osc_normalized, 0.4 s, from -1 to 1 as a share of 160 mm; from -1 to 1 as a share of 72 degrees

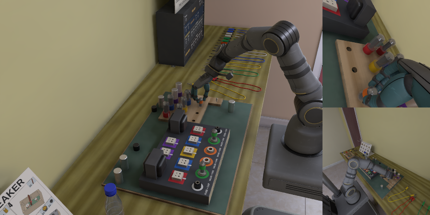R 472 -119 57, 0 0 -100, 82 57 0, 15, tips 13 23 105, 18 51 106, 4 50 106. Base. Camera 194 988 781, 32 -77 -55, -94 -35 -5

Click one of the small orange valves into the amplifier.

[-0.004, 0.010, 0.064, 0.000, 0.000, 0.000, 1.00, 0.006, 0.073, -0.018, -0.006, -0.048, -0.013, 0.000, -0.002, -0.007, 0.000, 0.000, 0.000]
